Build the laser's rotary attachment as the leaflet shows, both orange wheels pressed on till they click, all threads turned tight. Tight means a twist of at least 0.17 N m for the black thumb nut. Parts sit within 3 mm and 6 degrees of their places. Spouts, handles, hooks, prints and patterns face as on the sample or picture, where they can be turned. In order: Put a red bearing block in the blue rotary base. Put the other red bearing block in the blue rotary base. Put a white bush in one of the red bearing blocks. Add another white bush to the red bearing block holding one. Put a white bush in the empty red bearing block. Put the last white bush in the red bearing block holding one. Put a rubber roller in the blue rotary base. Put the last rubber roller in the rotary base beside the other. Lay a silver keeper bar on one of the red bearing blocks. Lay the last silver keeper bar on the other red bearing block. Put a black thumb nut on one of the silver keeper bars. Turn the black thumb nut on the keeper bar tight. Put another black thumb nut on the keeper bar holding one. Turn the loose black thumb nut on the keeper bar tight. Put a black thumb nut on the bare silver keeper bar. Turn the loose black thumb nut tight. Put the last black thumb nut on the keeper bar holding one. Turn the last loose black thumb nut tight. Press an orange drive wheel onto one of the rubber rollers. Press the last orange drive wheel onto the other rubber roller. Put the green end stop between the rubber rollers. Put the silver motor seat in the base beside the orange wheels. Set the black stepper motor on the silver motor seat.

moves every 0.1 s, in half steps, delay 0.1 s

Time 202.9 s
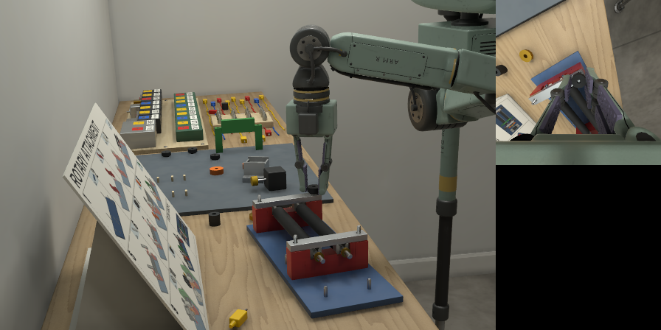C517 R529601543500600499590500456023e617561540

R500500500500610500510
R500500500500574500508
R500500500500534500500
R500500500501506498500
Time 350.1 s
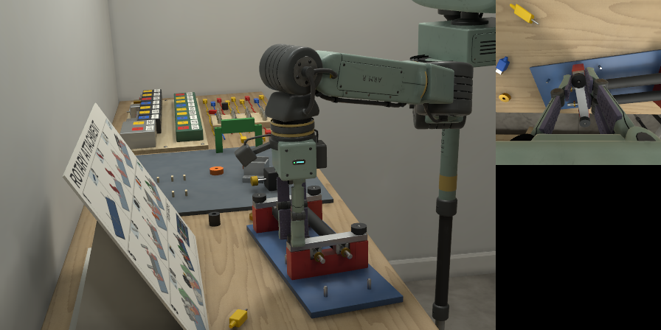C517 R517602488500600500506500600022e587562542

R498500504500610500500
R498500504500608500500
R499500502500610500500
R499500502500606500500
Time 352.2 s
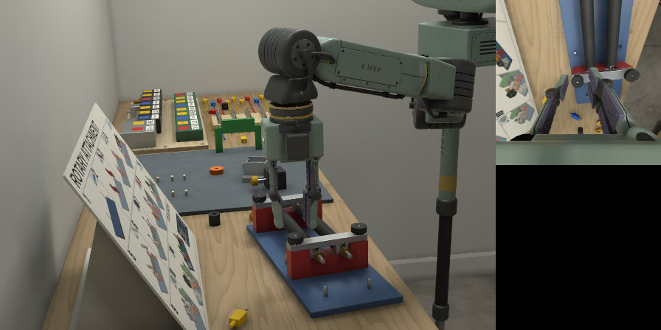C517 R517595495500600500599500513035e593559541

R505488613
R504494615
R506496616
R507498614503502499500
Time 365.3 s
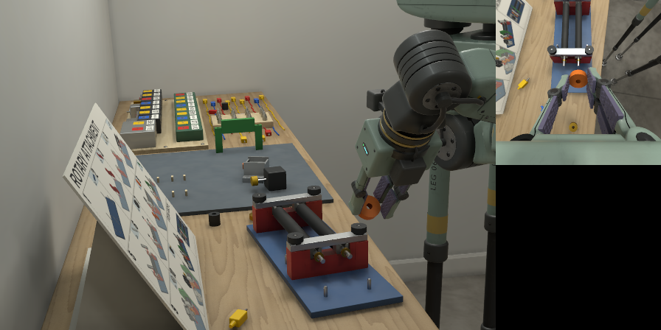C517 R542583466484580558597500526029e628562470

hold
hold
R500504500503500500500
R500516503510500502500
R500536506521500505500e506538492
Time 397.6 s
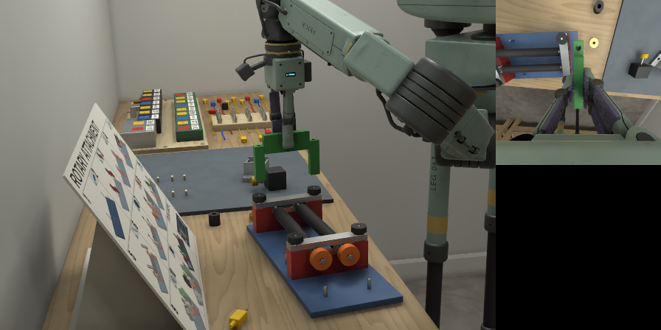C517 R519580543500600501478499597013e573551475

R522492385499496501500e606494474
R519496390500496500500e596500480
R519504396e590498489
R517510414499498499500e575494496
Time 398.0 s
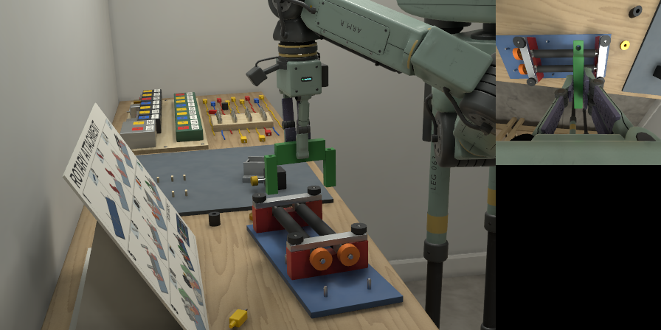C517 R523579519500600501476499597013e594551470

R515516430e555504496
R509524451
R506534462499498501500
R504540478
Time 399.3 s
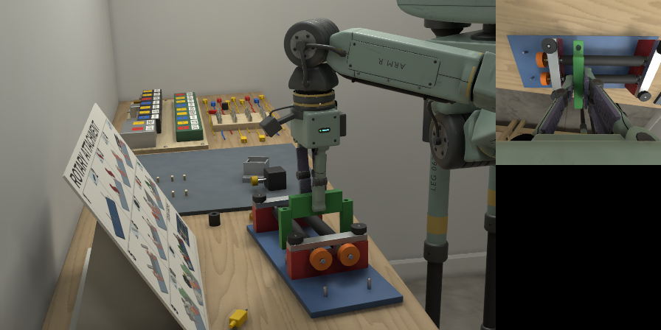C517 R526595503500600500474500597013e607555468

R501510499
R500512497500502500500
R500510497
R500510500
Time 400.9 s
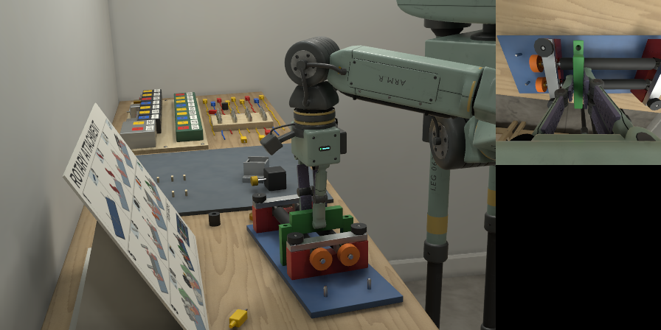C517 R526602503500600500475500597013e608558467

hold
hold
hold
R500494500
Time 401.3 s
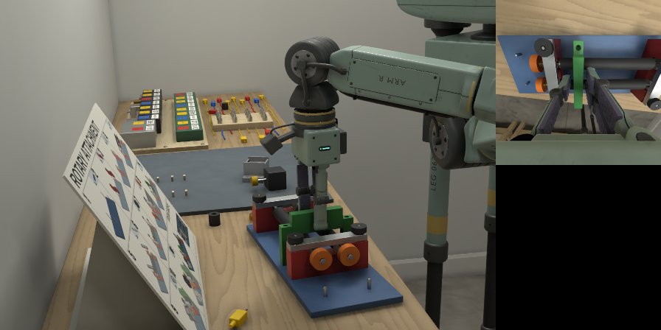C517 R526602503500600500475500597027e608558467

R500472500
R500450508
R492442539500504500500
R485454573500508500539
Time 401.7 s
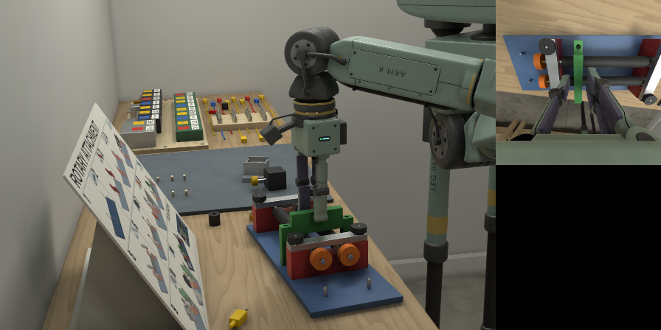C517 R526595504500600500475500597028e606554469

R480474597499512499500
R478494609501514499500
R478504612501514499500e416480517
R476508614500514500500e399502514
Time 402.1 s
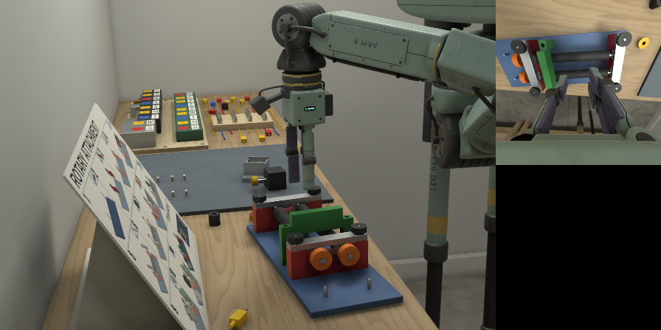C517 R522590525500600500484500599043e591546473

R478510612501514501500e397502521
R476510616503514500500e387510527
R476510614503514500500e386508539
R476510614501514501500e390506549
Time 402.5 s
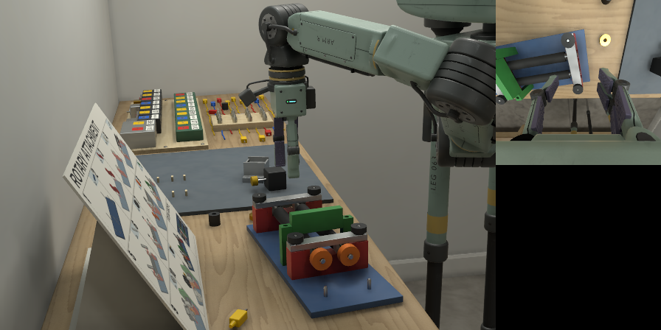C517 R517592548501600500494501600066e567547479

R476510611501512501500e393514554
R478508612501512501500e398510566
R476510614501514499500
R476508614501514501500e410506582
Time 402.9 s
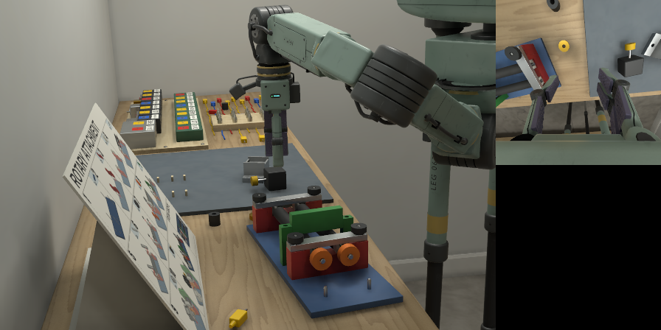C517 R513594572500600499503501600067e546548493

R476508611501514501500e410522585
R475512612501514501500e421516591
R476514611501514501500
R479514608501512501500
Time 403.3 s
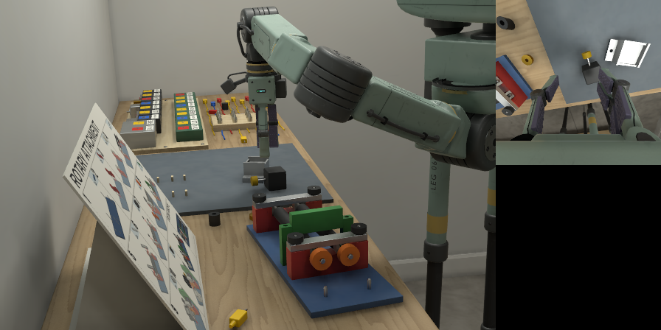C517 R508596596501600499513501599067e529550513

R480516594501510501500
R482522576501510501500
R486528553503508500500
R490528536
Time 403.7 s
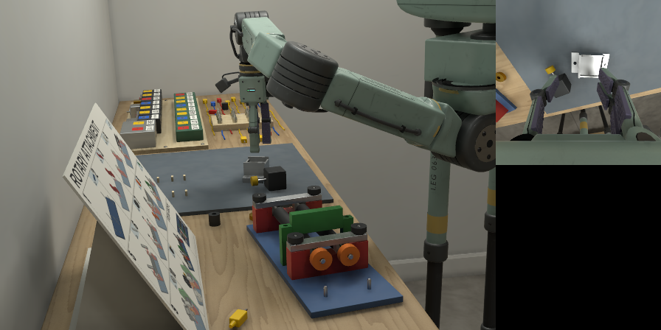C517 R504600615501600499521501598067e522551528

R494518517501502501500
hold
hold
hold
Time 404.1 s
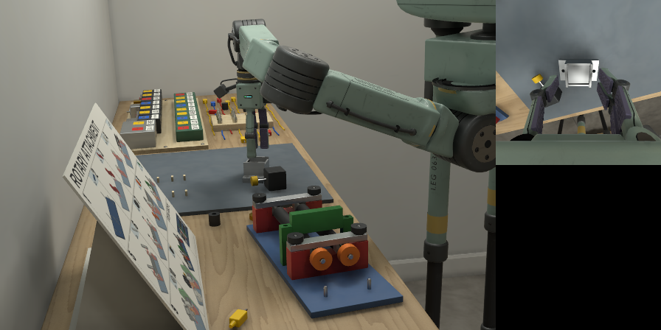C517 R503603618500600500522500597067e521552530

hold
R500502500
R501512501
R501526501
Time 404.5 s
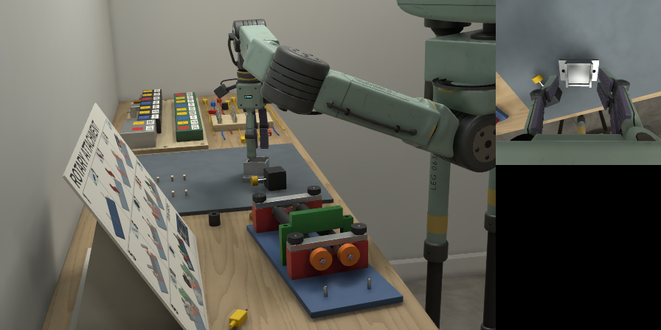C517 R503604618500600500522500597066e521552530

R501530501
R500530500
R500528500
R500524500
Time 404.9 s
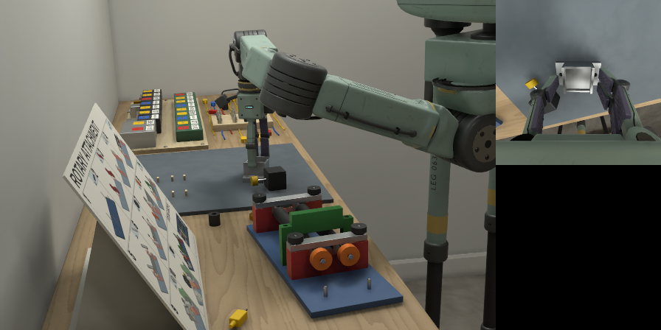C517 R504611618500600500522500597067e520555530

R500514500
hold
hold
R500500500500500500476
hold
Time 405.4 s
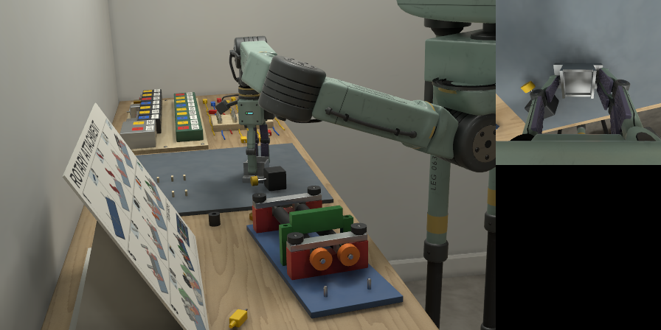C517 R504612618500600500522500597067e520556530

hold
hold
hold
hold
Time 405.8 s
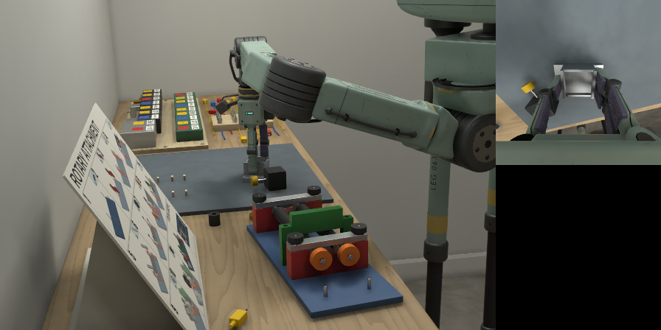C517 R504612618500600500522500597051e520556530

hold
hold
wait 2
R500474500
R500446497
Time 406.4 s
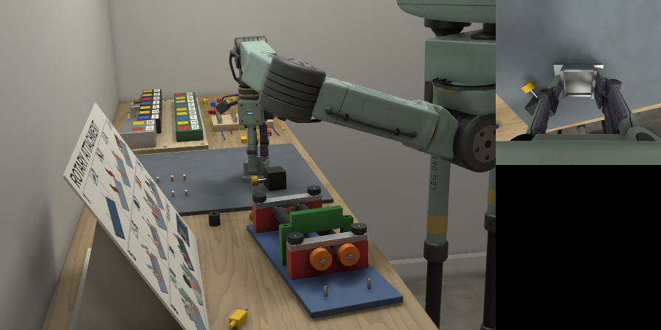C517 R504612618500600500522500597050e520555530

R503420486500504500500
R507410469500508500500e519472477
R513424437500514500500
R517452409500518500500
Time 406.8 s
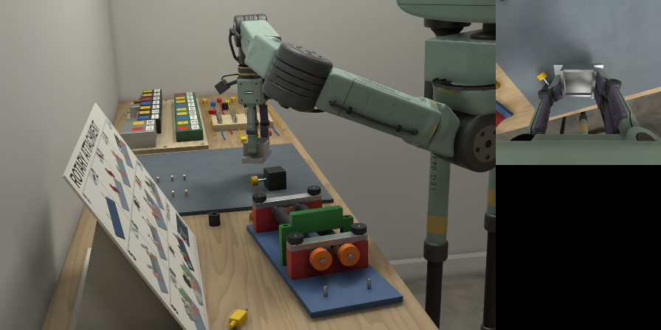C517 R505596614500600500526500597050e524549525

R522472391500522500500
R525482388499524499500
R524490389499524499500
R524492389499524499500e547536412
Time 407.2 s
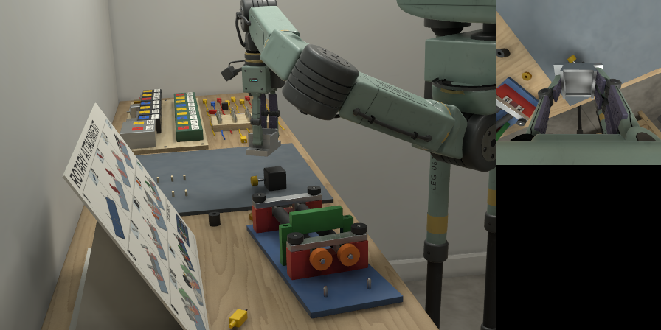C517 R509590592500600501541500591050e534552504

R522494388499524499500e562522414
R524494389499524499500e578508416
R525492388499524499500e592496419
R525492385499524499500e600496425
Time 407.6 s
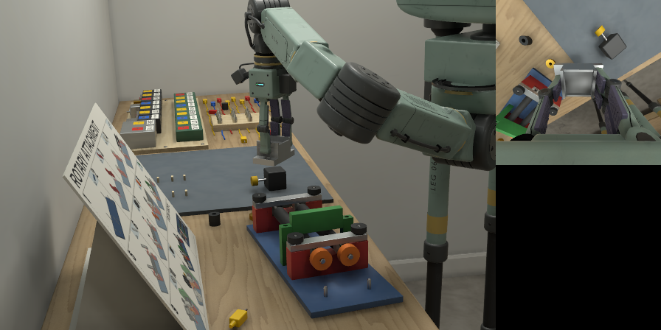C517 R514589569500600501556500583050e549555486

R524492386499524499500e609490433
R524492389499524499500e609492444
R522492388499524501500e613496451
R524492389500524500500e611498461
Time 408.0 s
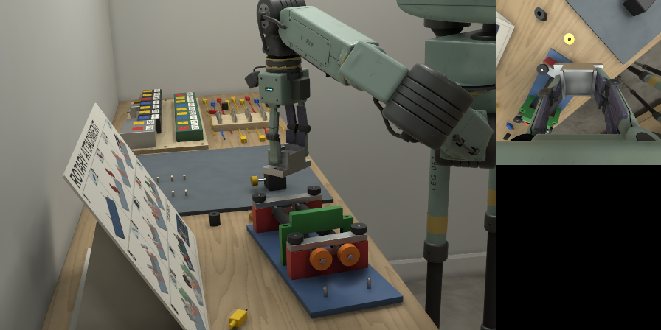C517 R519587545500600500570500572050e572554474

R524492389499524499500e609494471
R524492386499524499500e606494479
R524492389500522500500e600496488
R524492389500522500500e595494495
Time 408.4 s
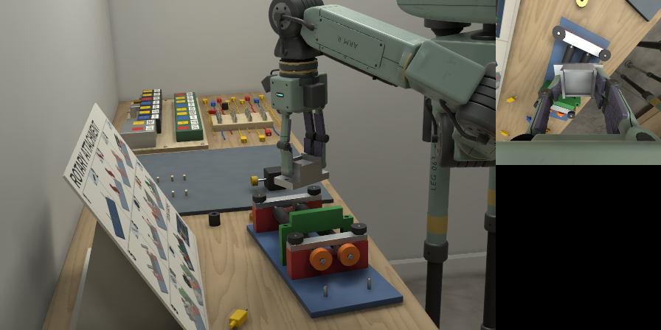C517 R524586522500600501581499559050e594554469

R524492389497524500500e586492500
R524492389497524500500e579488507
R524496389497524500500e568498506
R522500391500522500500e559496508
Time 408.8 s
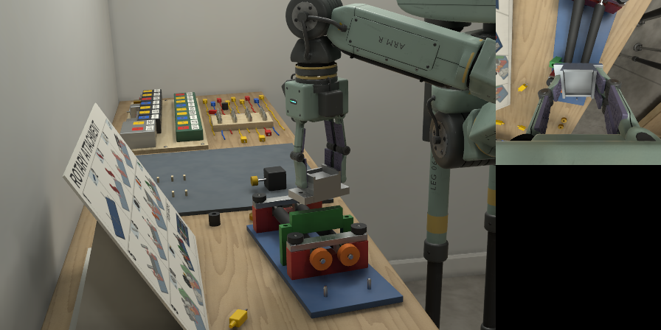C517 R529585499500600500590500544050e611553469

R520510403500520500500e545506505
R517516414497518500500e537504505
R512524435497514500500e531498507
R508528452499510499500e522500504
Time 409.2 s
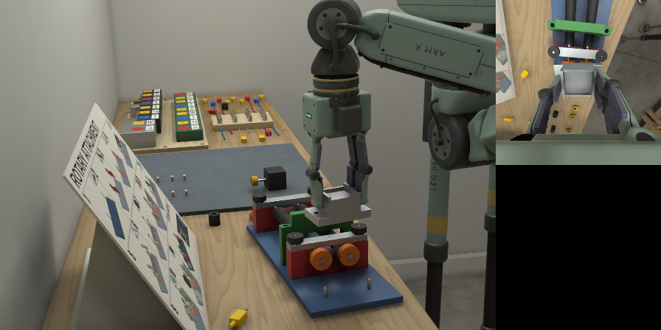C517 R533587479500600500595500531050e619554470

R507536469500508500500e514514498
R504542478
R502546487500502500500
R502546496
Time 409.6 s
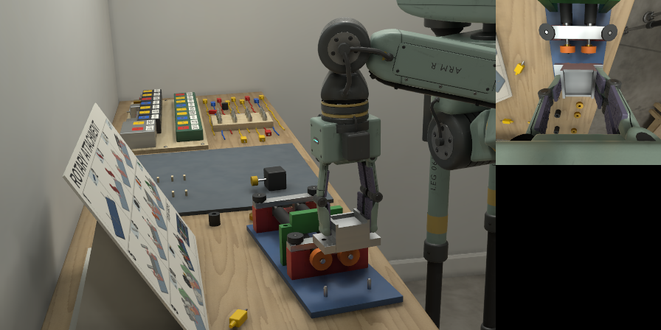C517 R535595473500600501596500526050e622558470

R501546499
R500540500
R499522501
hold
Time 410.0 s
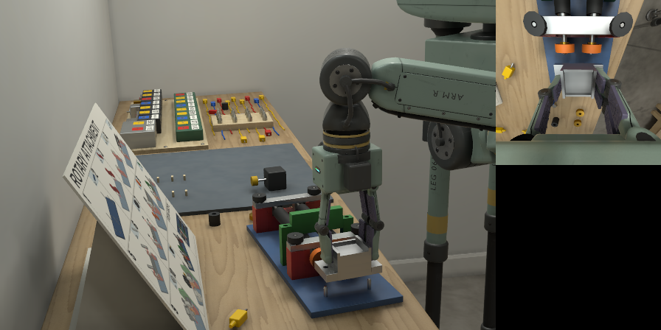C517 R535605472500600500597499526050e623562469

hold
hold
R500502500
R500506500
R500510500
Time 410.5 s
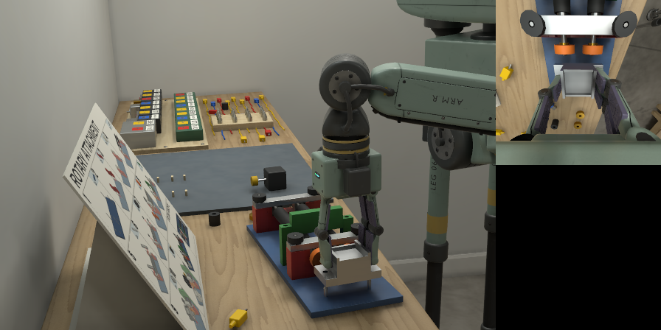C517 R535605472500600500597499526050e623562468

R500510500
R500508500
R501508499
R501508499
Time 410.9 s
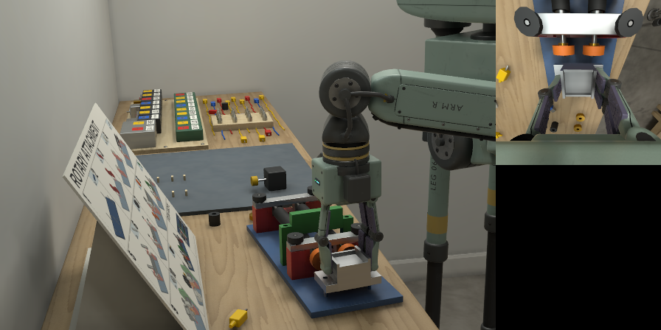C517 R535608472500600500597499526050e623563468

R500508500
R500506500
R500506500
R500508500
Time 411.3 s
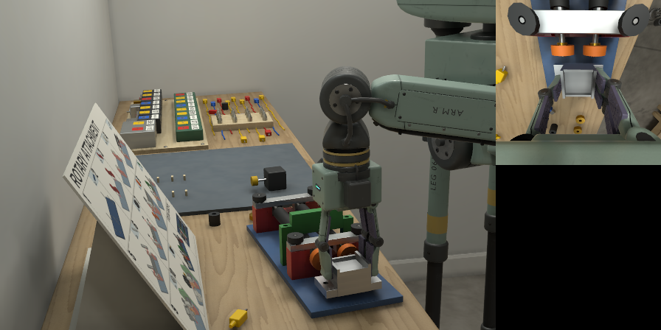C517 R535610472500600500597500526050e623564468

R500510500
R500508500
R500504500
hold
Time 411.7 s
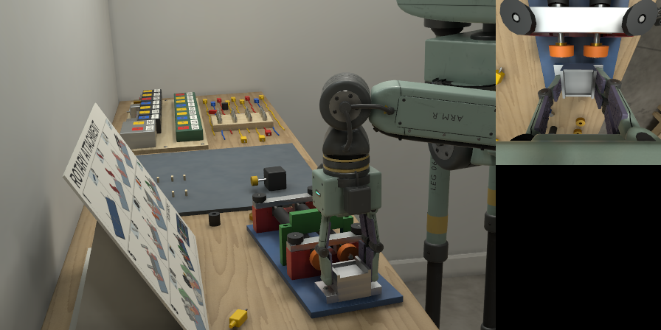C517 R535612472500600500597499526050e623565468

hold
R500502500500500500514
hold
hold
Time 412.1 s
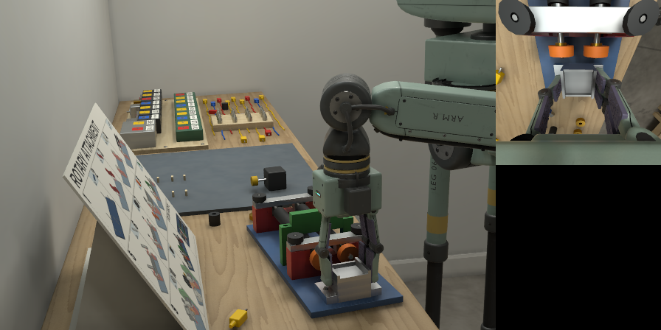C517 R535612472500600500597500526055e624565468

hold
hold
hold
R500492500
R500470500
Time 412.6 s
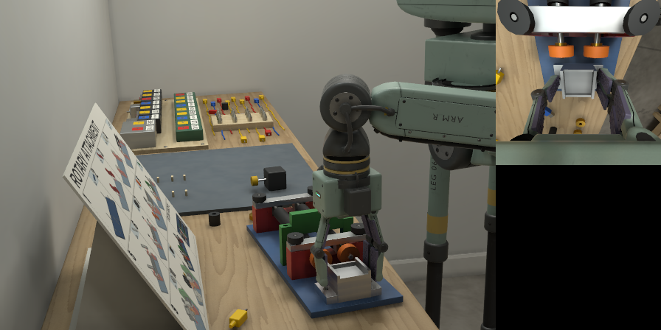C517 R535612472500600500597500526065e623565468

R498444504
R498420515500496500500
R494410532500488500500
R490428563500478500500
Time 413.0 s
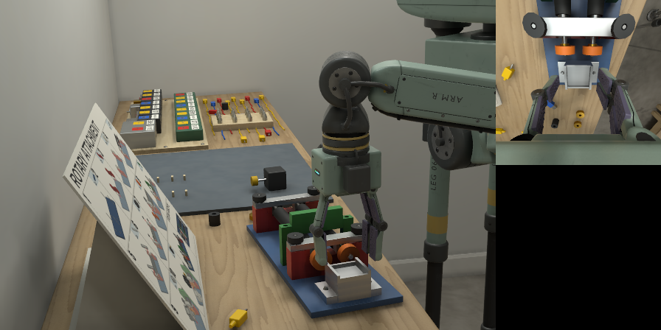C517 R534599474500600500596500528065e622557470

R484454590500468500493
R482478603500464500500
R481492610500462500500
R482502608501462499500e456478502
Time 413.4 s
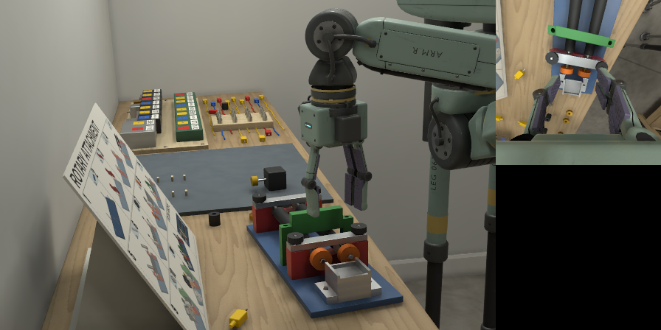C517 R531590493500600499587500549058e616546473

R482508608501460499500e440504490
R481510610503460500500e430510488
R481510607501462501500e425504495
R481510610501462501500e415504499
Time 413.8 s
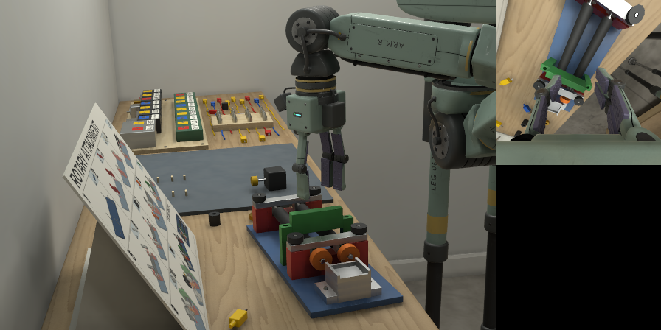C517 R527591515500600499570500571058e602546472

R482510608503462500500e402512502
R482510608503462500500e399510508
R482510608501462501500e392510518
R481510607500462500500e388508526
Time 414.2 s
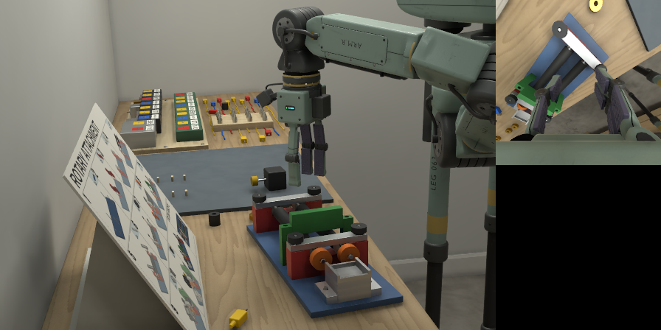C517 R523593538500600500548500588058e581547474

R481508607501462499500e386508536
R481508607503462500500e396500546
R482510608501462501500e393508554
R481510607501462501500e394514562
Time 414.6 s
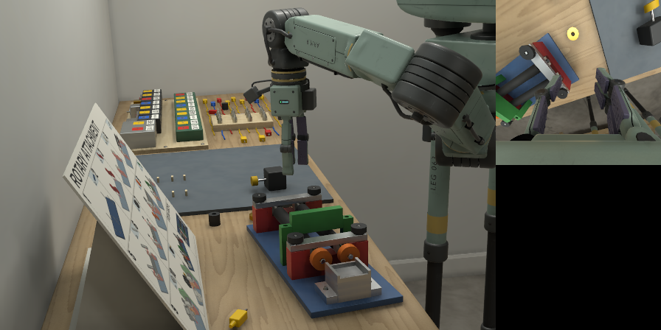C517 R520595560500600499522501597058e558548484

R481510610501460501500e402506570
R481512607501462501500e413504577
R481514604501464501500e414516578
R483518588503468500500e430522569
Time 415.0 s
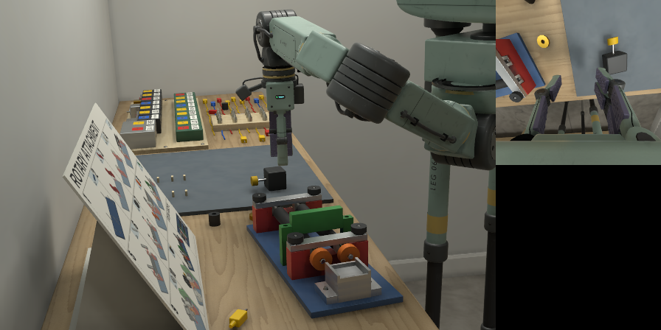C517 R516597583500600499495501600058e538550500

R487520569503474500500e455508555
R491526549501482501500e473502538
R493528534501488501500
R497518514
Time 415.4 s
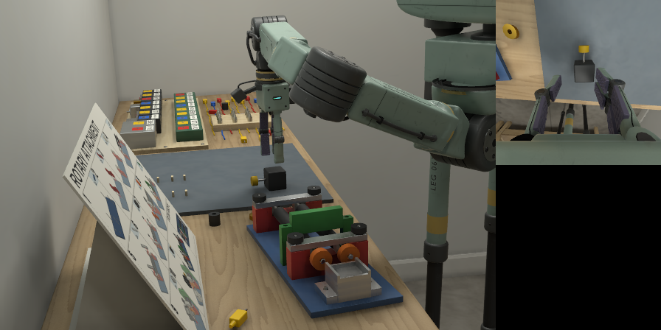C517 R513602597500600499478501598058e531551509

R498504504
hold
hold
R501516499
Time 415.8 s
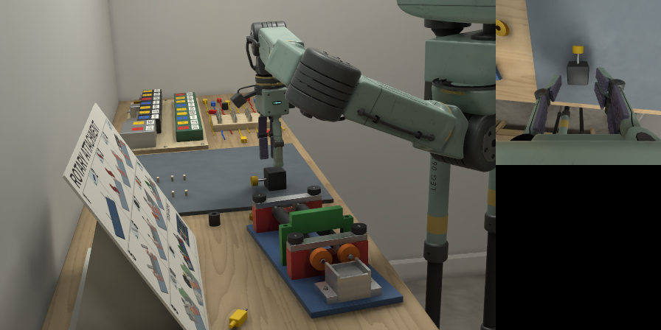C517 R513603598500600500477500597058e531551510

R501530499
R500534500
R500532500
R500532500
